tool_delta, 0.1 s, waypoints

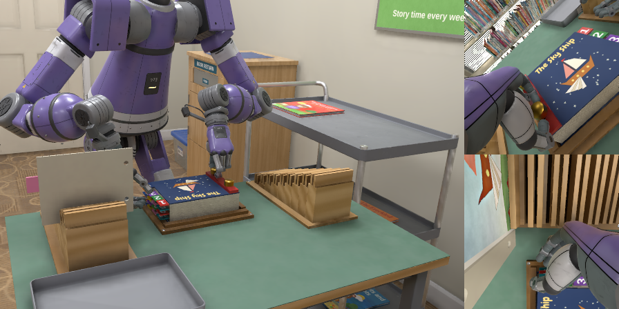R -188 446 1021, 86 50 -11, -49 87 6, 27, tips 15 26 124, 21 68 125, 4 68 125, -12 69 122. L -25 467 1231, 1 100 2, -27 -2 96, 18, tips 17 -24 106, 17 -70 107, 7 -44 63, -10 -43 56. Base. Camera 538, 1 31 95, 100 -4 0

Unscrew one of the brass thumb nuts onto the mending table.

R500500500501500500501t500500500i500501500m500499500r500500500 L500500499501501586501t500500500i499500500m500501508r500503508 B500500500
